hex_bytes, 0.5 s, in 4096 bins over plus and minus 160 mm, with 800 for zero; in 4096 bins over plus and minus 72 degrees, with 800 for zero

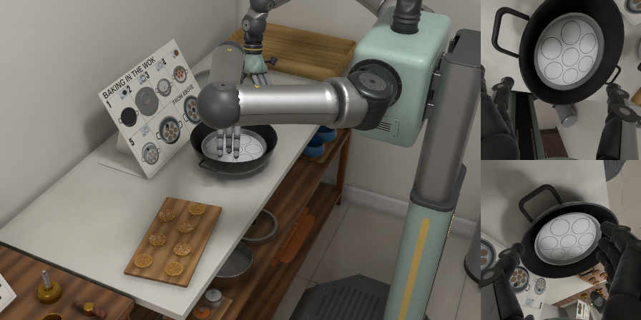R 45 982 1671, -2 96 -29, 64 -21 -74, 104, tips 0 -62 145, 23 60 146, 0 60 146, -23 60 146. L -15 969 1482, 3 93 37, 8 -37 93, 126, tips 0 76 145, 23 -98 133, 0 -74 147, -23 -100 131. Base. Camera 1150, 1 59 81, 100 -1 0

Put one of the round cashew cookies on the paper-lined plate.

9207DF78681983A7AE2C280080080080080080080080080080080080086668A7B684681B7591408007938008007D47E980086E7FE800800800800800800
